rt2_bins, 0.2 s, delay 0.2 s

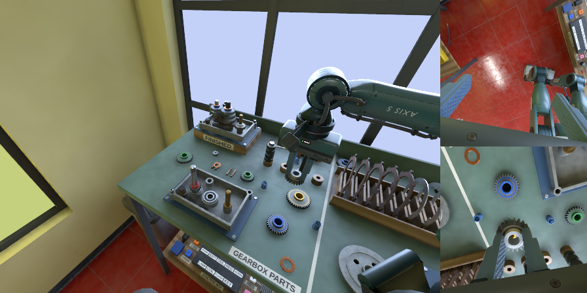R 350 -315 163, 0 0 -100, 82 57 0, 24. L 320 368 270, -1 0 -100, 0 -100 0, 110. Base. Head -20 38. Camera 111 -30 492, 74 -27 -61, -34 -94 0

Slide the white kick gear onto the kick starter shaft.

0 131 163 122 127 128 125 255 128 128 128 128 128 128 0 128 128 128 128 128
